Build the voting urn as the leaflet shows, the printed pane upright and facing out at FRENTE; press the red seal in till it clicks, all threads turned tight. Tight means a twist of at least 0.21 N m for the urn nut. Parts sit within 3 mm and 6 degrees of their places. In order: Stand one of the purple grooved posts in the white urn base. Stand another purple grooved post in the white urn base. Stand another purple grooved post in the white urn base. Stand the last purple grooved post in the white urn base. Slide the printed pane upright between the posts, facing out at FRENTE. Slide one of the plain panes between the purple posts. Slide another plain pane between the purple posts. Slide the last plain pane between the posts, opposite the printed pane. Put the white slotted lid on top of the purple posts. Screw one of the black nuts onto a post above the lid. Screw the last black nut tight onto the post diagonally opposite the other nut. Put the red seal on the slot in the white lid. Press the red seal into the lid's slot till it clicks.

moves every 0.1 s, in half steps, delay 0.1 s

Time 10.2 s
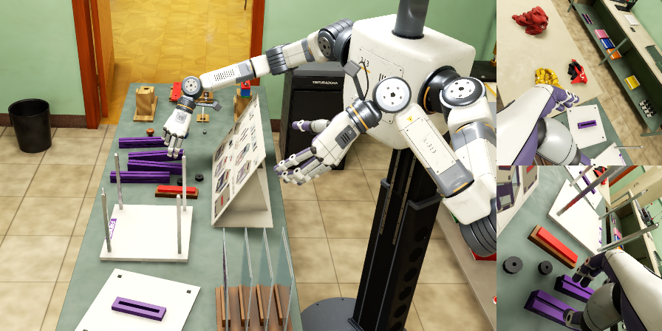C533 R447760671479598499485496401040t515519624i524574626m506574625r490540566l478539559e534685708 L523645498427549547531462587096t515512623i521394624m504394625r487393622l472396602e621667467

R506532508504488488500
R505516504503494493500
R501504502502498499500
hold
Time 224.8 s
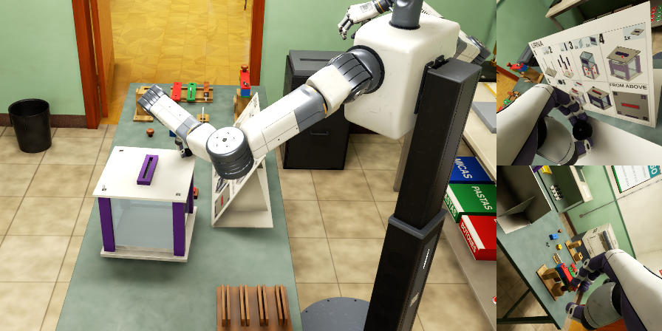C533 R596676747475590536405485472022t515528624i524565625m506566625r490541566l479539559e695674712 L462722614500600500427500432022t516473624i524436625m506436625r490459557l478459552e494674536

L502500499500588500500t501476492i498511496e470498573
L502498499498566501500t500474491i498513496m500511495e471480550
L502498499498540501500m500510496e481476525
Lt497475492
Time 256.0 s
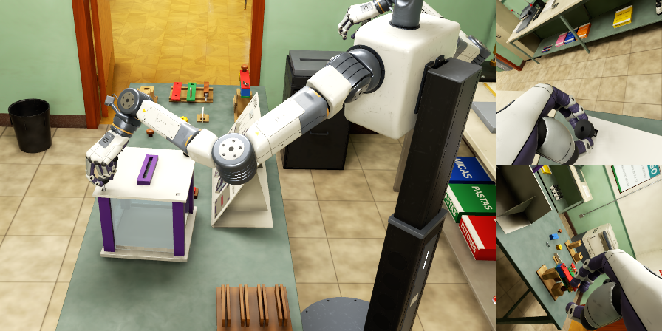C533 R596676747475590536405485472022t515528624i524565625m506566625r490541566l479539559e695674711 L410716565500600500574500567020t516473624i523436626m506439625r490457556l478458551e497677533

L499512498503500501500
L500512500
L500510500
hold
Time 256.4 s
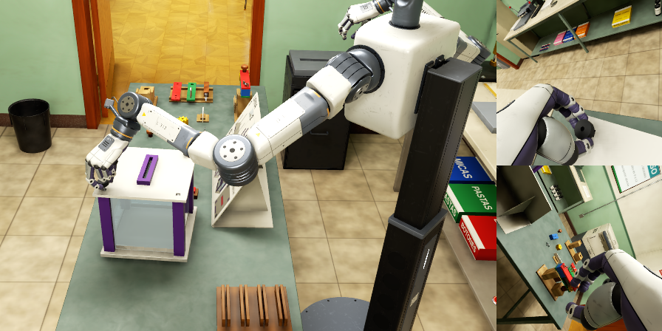C533 R596676747475590536405485472022t515528624i524565625m506566625r490541566l479539559e695674711 L410718565499600502574499567020t516473624i523436626m506439625r490457556l478458551e497677533

Lt500484495i499512496m500505498
hold
hold
L500506500
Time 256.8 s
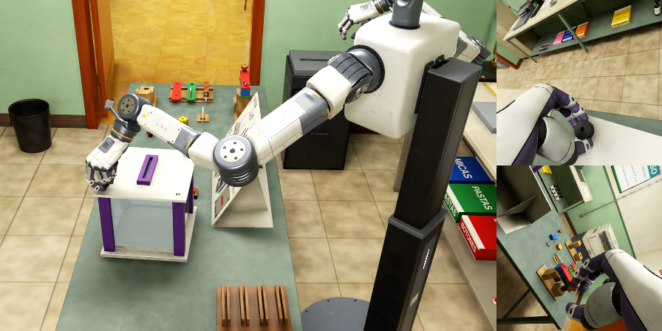C533 R596676747475590536405485472022t515528624i524565625m506566625r490541566l479539559e695674711 L410719565499600502574499567020t515473624i524437626m506439625r490457556l478458551e497678533

L500510500500502500500
L500510500500510500500
L500506500500522500500t503483495
L500502500500544500500
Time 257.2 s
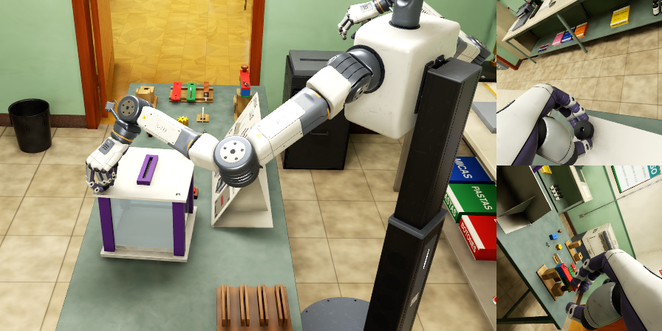C533 R596676747475590536405485472022t515528624i524565625m506566625r490541566l479539559e695674711 L410721565499600502575499566020t514473624i524437625m506439625r490457556l478458551e498678533

L501502502500566500500
L501502502500584500500e523446434
L501502502502596499500
L502502503502602499500
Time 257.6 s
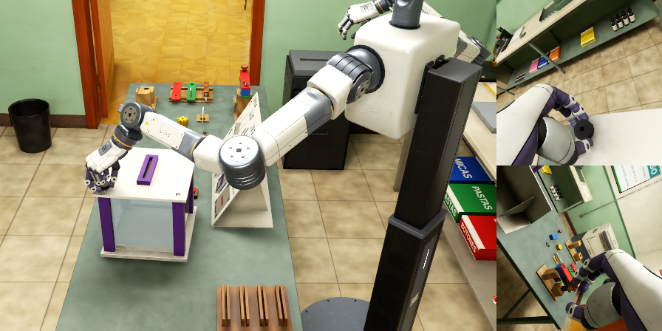C533 R596676747475590536405485472022t515528624i524565625m506566625r490541566l479539559e695675711 L410721565500600502595500533020t515473624i524436625m506439625r490457556l478458551e501672524

L503502505502600499500e506446469
L503502505503592501500
L503502505502584499500
L505502504502582499500
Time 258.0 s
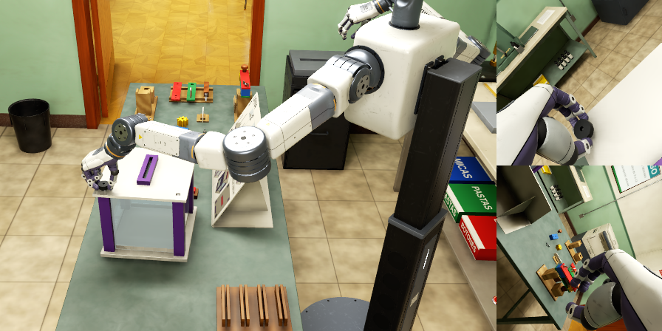C533 R596676747475590536405485472022t515528624i524565625m506566625r490541566l479539559e695675712 L410721565501600501597499476020t515472624i524436626m506438625r490457556l478458551e503662517

L505502504502586499500
L505502504502590499500
L506500506502590499500t503485496i498513496m500507498
L508500504500584500500
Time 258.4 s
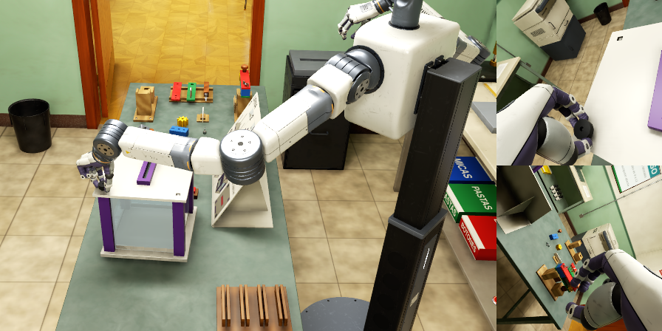C533 R596676747475590536405485472022t515528624i524565625m506566625r490541566l479539559e695675712 L409721566502600501570499428020t514472624i524436626m506438625r490457556l478458551e500669523

L508500504500568500500
L508500504499548498500
L509500503501526497500
L508500502t504483496m500505498
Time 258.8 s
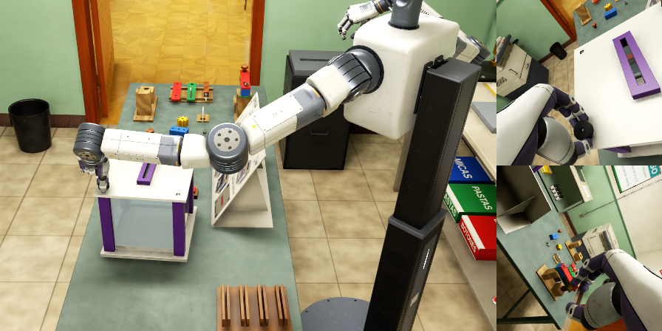C533 R595676747475590536405485472022t515528624i524565625m506566625r490541566l479539559e695674712 L409721566501600500524500403020t514473624i524437625m506439625r490457556l478458551e492670536

hold
L508500502499502498500
hold
L507500503t503491498i499506498m500503499
Lt501500500i500499500m500501500
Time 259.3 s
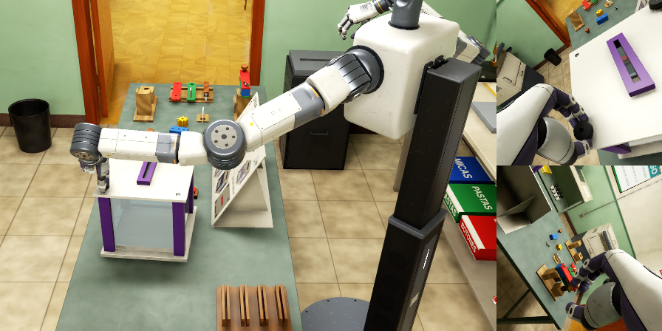C533 R595676747475590536405485472022t515528624i524565625m506566625r490541566l479539559e695675712 L409721566501600500520500402021t513474624i523437625m506438625r490457556l478458551e491670538

L506500506t500502500i500498500m500498500
L506500508500500500500t500504500i500496500m500495500
L503498512t501509500i500489500m500486500r500501502l500501501
L500498514499500503500t503510500i500488500m500486500r500503503l500500503
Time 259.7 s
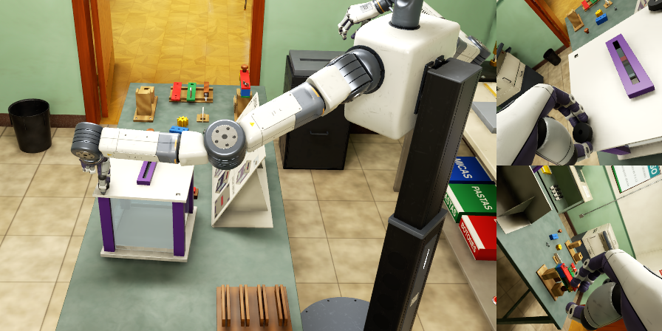C533 R596676747475590536405485472022t515528624i524565625m506566625r490541566l479539559e695675712 L410721567501600500519500402029t512479624i523434625m506435626r490458556l478458551e491670538

L491498516499498503500t504508500m500490500r500502506l501502505
L479500512498494501500t503505499m501497499r500501504l500501503
L471500514500490500500r500500503l501502504
L473500521500488500500r500500502
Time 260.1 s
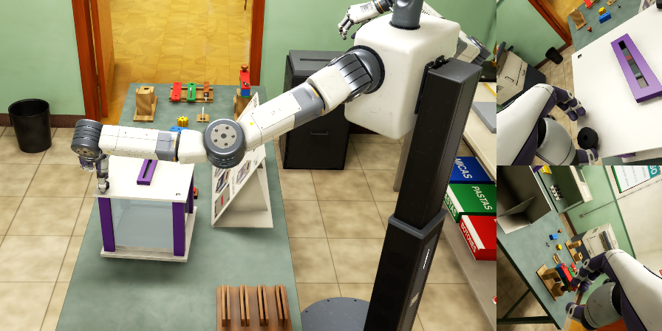C533 R596676747475590536405485472022t515528624i524565625m506566625r490541566l479539559e695675712 L407721569500600500522500402051t516489624i523424625m506423625r490460561l478460555e490670540

L482500527500488500500t500497500r500500502l501501503
L492500532500488500500t500493500r500500502
L503500534500488500500t500490500r500500502l500500502
L517500532500488500500t504487500r500500502
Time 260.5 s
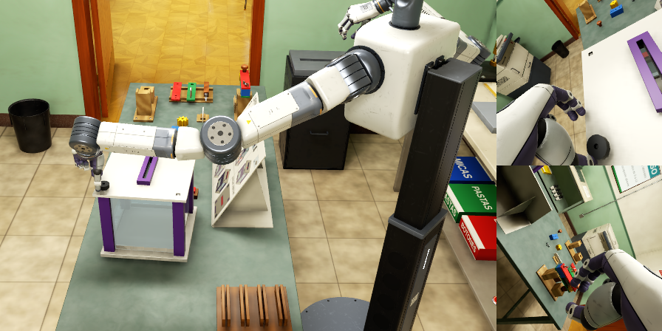C533 R596676747475590536405485472022t515528624i524565625m506566625r490541566l479539559e695675712 L404721573500600499529499404056t510495623i523423625m507424625r490460564l479461559e488670543

L528500524502488499500t509486501
L536500514502486499500t514484501
L540498502502486499500t521484502
L539498493502486499500t526485502
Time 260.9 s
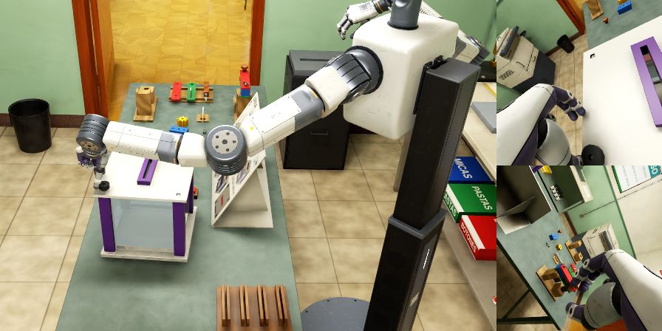C533 R595676747475590536405485472022t515528624i524565625m506566625r490541566l479539559e695675712 L407721575499600499536500407048t496487621i523423625m507424625r490460566l479461560e492672537

L528502481502486499500t527493502
L504500466500486500500t514500500
L485504467502486499500t498505501
L472504473502486499500t492507501
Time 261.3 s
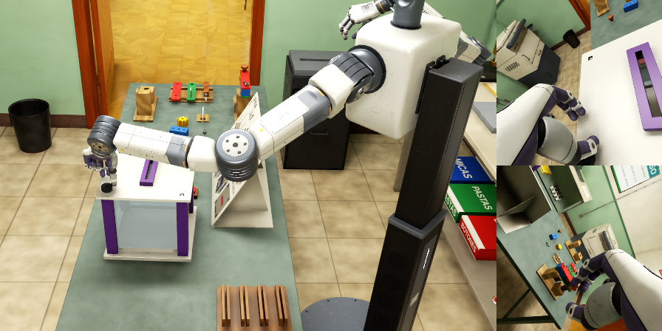C533 R597676748475590535405484472022t515528624i524565625m506566625r490541566l479539559e695675712 L411720572499600500543500410037t525475624i523423625m507424625r490460566l479461560e497672529

L466504482500488500500t489510501
L461504488498488501500t484512501
L459506496498490501500t480513501
L462510504498490501500t478513502
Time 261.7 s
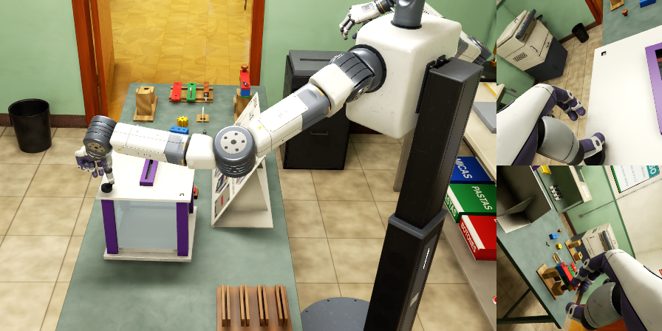C533 R597676748475590535405484472022t515528624i524565625m506566625r490541566l479539559e695675712 L407719571500600501552501415037t534476622i523423625m507424625r490460566l479461560e495672532

L473510511498490501500t477515501
L493510519497490499500t479514499
L511500524498490501500t491505499e509498484
L524496522498490501500t503496501
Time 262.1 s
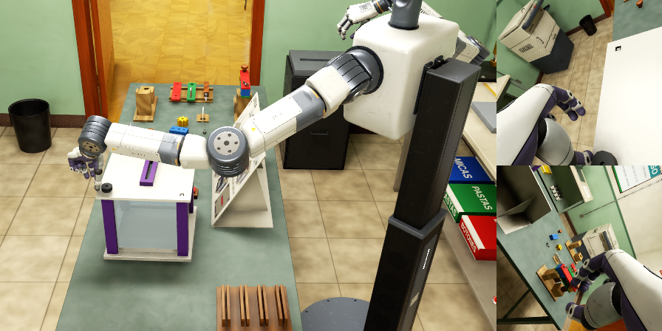C533 R595676747475590536405485472022t515528624i524565625m506566625r490541566l479539559e695675712 L402721572500600500558500418050t509488624i523423625m507424625r490460566l479461560e493673536

L529498512500488500500t510494501
L529502500502488499500t513495501
L525502483502488499500t509498500
L518500473501488502500t504500500
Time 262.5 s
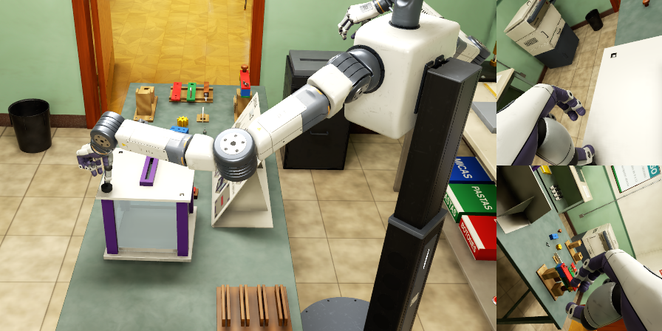C533 R596676747475590535405485472022t515528624i524565625m506566625r490541566l479539559e695675712 L407721575500600500564500423043t515482624i523423625m507424625r490460566l479461560e497671529

L509500467500488500500t501502501
L498502465500488500500t498505501
L484502465500490500500t495507501
L470502470500490500500t492508501
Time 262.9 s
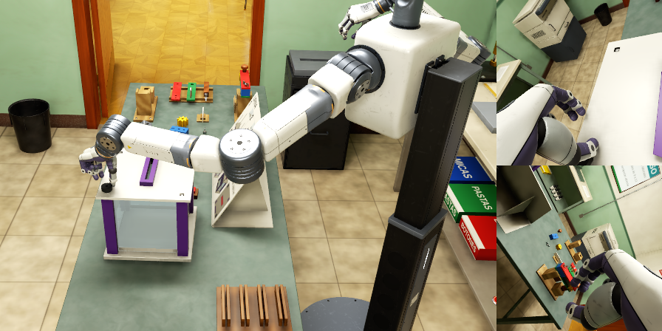C533 R596676748475590535405485472022t515528624i524565625m506566625r490541566l479539559e695675711 L409721571500600500570500428039t523477624i523423625m507424625r490460566l479461560e500668523

L463502477500490500500t488508501
L458504484498488501500t483507500
L458504494497490502500t479504500
L462504504497490502500t473500499
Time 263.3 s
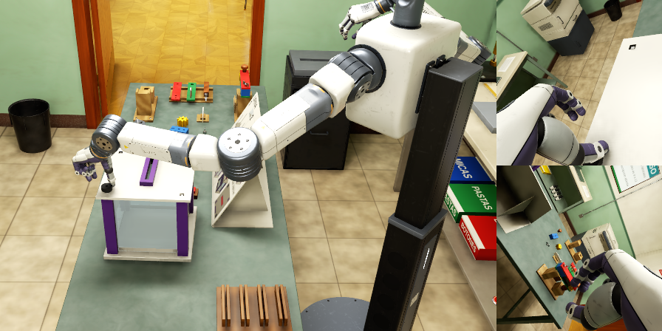C533 R597676748475590535405484472022t515528624i524565625m506566625r490541566l479539559e695675712 L405720570501600501575500434048t534486624i523423625m507424625r490460566l479461560e498670526

L474506508498492501500t470500499
L494508513500492500500t477503499
L513502520500490500500t493501499
L527496518498490501500t507498501
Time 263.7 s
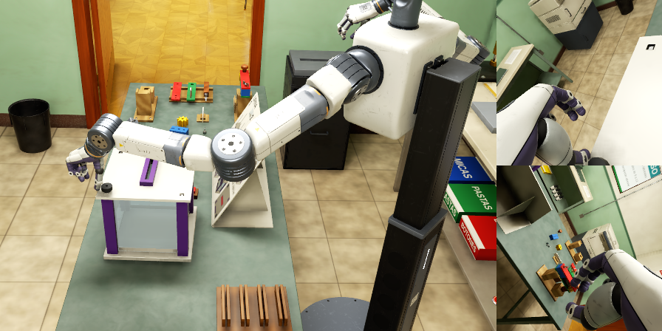C533 R595676747475590536405485472022t515528624i524565625m506566625r490541566l479539559e695674712 L401722572500600500581500441047t504485623i523423625m507424625r490460566l479461560e496671530

L530496509500488500500t511498501
L531502496500488500500t513502502
L523502480500488500500t509503501
L516500470500488500500t503501500
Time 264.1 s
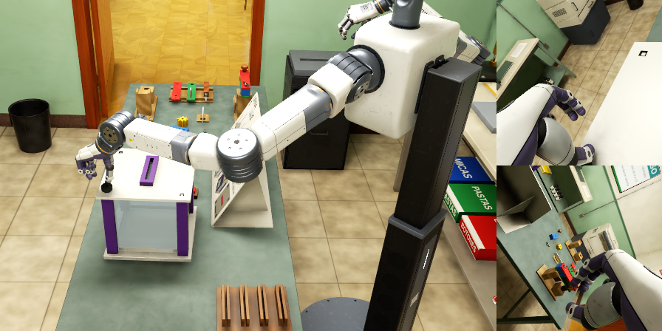C533 R596676748475590535405485472022t515528624i524565625m506566625r490541566l479539559e695675712 L406721573500600500585500447044t515482624i523423625m507424625r490460566l479461560e499669525

L507500467502488499500
L496500465500488500500t496502500
L482500466500490500500t493503500
L470502470498490501500t489504500
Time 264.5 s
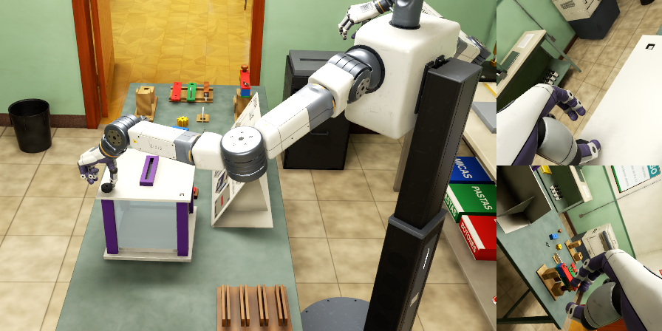C533 R596676747475590535405485472022t515528624i524565625m506566625r490541566l479539559e695675711 L408721569500600501589500454042t524480624i523423625m507424625r490460566l479461560e501665520

L461502478498490501500t487501500
L456502488498488501500
L458502502500490500500t483486500
L464500514500490500500t481478500
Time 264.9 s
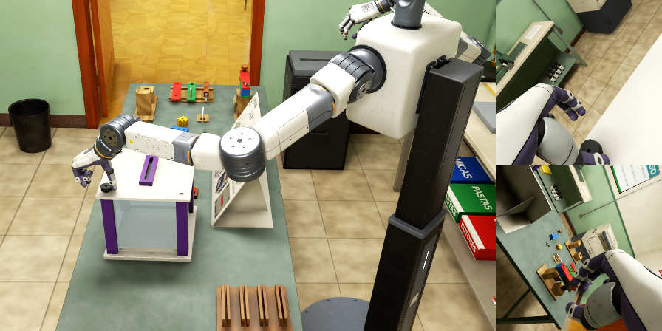C533 R597676747475590535405484472022t515528624i524565625m506566625r490541566l479539559e695675712 L403721566500600500593500462063t527501624i523423625m507424625r490460566l479461560e500667523

L477502523498490501500t482474499
L491500526499490503500t484472497
L508500523501490502500t491474496
L521500517500490500500t497481497
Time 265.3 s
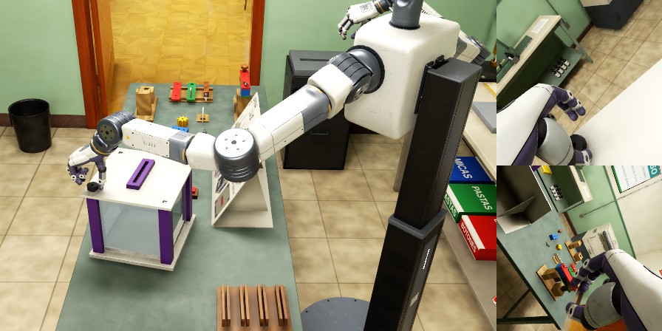C533 R596676747475590536405485472022t515528624i524565625m506566625r490541566l479539559e695674712 L400721569500600500595500468048t508486624i523423625m507424625r490460566l479461560e498670527

L531498506500488500500t502486498
L540500499500488500500t504494500e518466462
L540500485500488500500t508508502e519454456
L530500466500490500500t508513503e517448460
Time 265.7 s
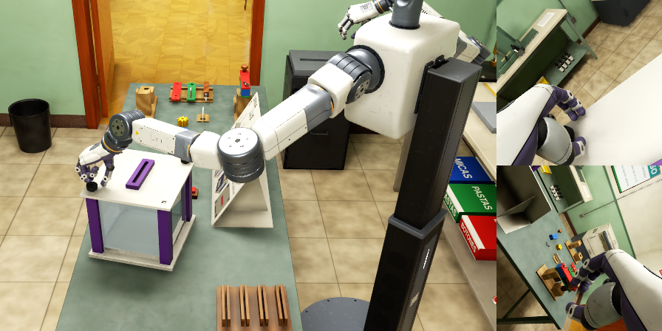C533 R596676747475590536405485472022t515528624i524565625m506566625r490541566l479539559e695674712 L406721572500600500597500476029t506468621i523423625m507424625r490460566l479461560e500667522

L517500460500492500500t506513502e512456471
L508502473t503508501m499502500e506472484
L502504482e503488493
Lm497509499e501494497
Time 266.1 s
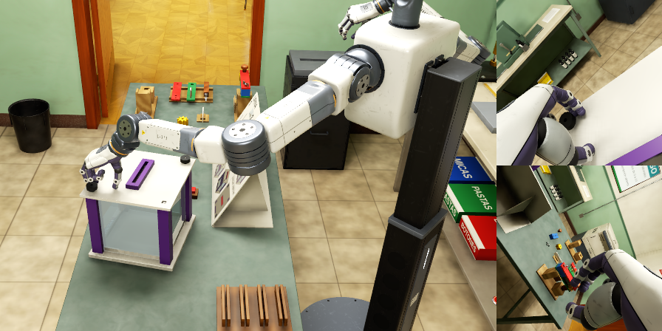C533 R596676748475590535405485472022t515528624i524565625m506566625r490541566l479539559e695675711 L410721568499600501598501480047t514482624i523423625m510417626r490460566l479461560e502659517

Lm496510499
Lm496512498
Lm494513498
Lm495514498
